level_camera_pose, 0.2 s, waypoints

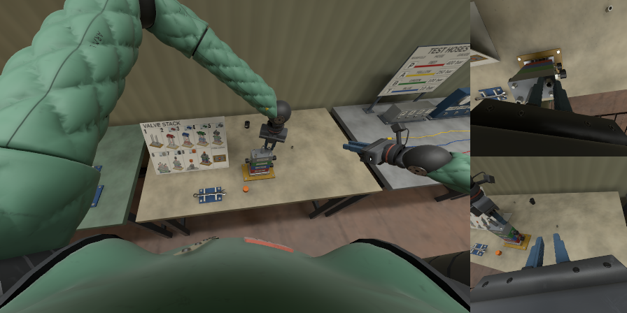R 450 489 388, -38 57 72, 88 0 47, 20. L 162 599 468, 0 100 0, 96 0 -28, 20. Base. Head 1 55. Camera 808, 0 82 57, 100 1 0
R612622347462557572588500547020 L540650367500600500596500472020 B500500500 E500500

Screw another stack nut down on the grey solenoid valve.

L541650367500600500598500518020
